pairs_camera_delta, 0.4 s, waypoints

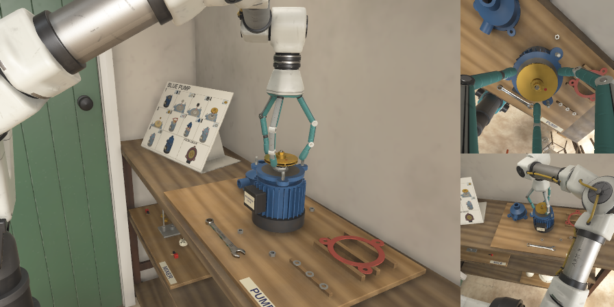R 122 5 862, -1 95 31, 56 26 -78, 86, tips 0 -50 199, 43 25 200, -43 24 199. Camera 460, 1 -95 -31

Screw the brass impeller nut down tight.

position x=+0 y=-17 z=-6 grip=+1 thumb thumb_x=+0 thumb_y=+0 thumb_z=+0 index index_x=+0 index_y=+1 index_z=+0 middle middle_x=+0 middle_y=+0 middle_z=+0
